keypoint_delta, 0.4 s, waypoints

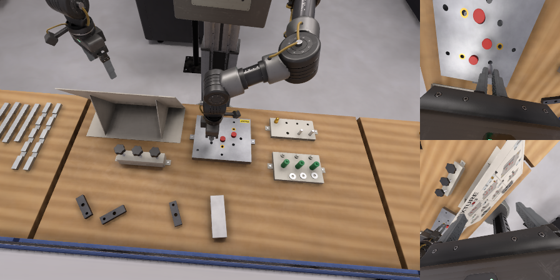R -344 524 563, 0 100 0, -74 0 67, 110. L 32 767 442, -1 100 0, -7 0 -100, 11. Base. Camera 857, 3 88 48, 100 -3 0

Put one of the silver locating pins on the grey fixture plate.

R500500500 L502506500500501510499501489 B500500500
